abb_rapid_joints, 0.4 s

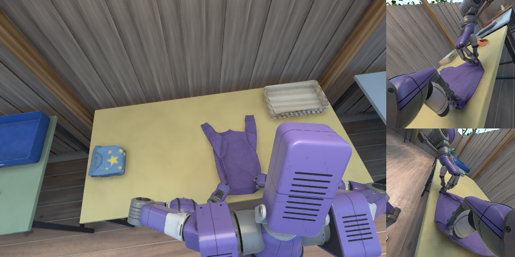R joints 40 65 -66 136 38 -38 2, 269 -95 823, 5 8 -100, 38 92 9, 0, tips 13 41 124, 22 50 126, 2 50 125, -12 47 121. L joints 71 61 -123 137 -46 -52 95, 268 79 820, 28 -23 -93, -72 60 -36, 0, tips 15 -35 122, 21 -48 125, 5 -39 121, -13 -47 122. Torso joints 458. Base. Camera 37 216 1943, 49 0 -87, -11 -99 -6
T_ROB_R: MoveAbsJ [40.5,65.4,-65.6,135.9,37.6,-37.8,2.5], vmax, fine, tool0;
T_ROB_R: g_MoveTo 0.0;
T_ROB_R: Set_thumb [13.4,41.4,124.1];
T_ROB_R: Set_index [22.4,49.8,125.6];
T_ROB_R: Set_middle [1.5,49.8,125.5];
T_ROB_R: Set_ring [-12.3,46.9,121.2];
T_ROB_L: MoveAbsJ [71.2,60.9,-122.6,136.6,-46.0,-52.2,94.7], vmax, fine, tool0;
T_ROB_L: g_MoveTo 0.0;
T_ROB_L: Set_thumb [14.7,-35.2,122.4];
T_ROB_L: Set_index [21.2,-47.7,124.8];
T_ROB_L: Set_middle [5.0,-39.0,121.0];
T_ROB_L: Set_ring [-12.7,-47.0,121.5];
Set_torso [458.1];
Set_base [0.0,0.0,0.0];

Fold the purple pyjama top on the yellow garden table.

T_ROB_R: MoveAbsJ [51.1,56.1,-70.9,134.0,45.7,-54.3,-5.7], vmax, fine, tool0;
T_ROB_R: Set_thumb [19.4,73.8,106.5];
T_ROB_R: Set_index [18.3,28.3,114.3];
T_ROB_R: Set_middle [4.6,38.6,119.4];
T_ROB_R: Set_ring [-12.3,47.3,121.2];
T_ROB_L: MoveAbsJ [77.0,57.6,-125.1,136.7,-38.0,-49.8,89.8], vmax, fine, tool0;
T_ROB_L: Set_thumb [18.7,-61.2,111.0];
T_ROB_L: Set_index [18.7,-28.3,114.9];
T_ROB_L: Set_middle [5.4,-36.5,120.2];
T_ROB_L: Set_ring [-12.7,-46.9,121.5];
Set_torso [456.4];
Set_base [-0.2,0.2,0.0];
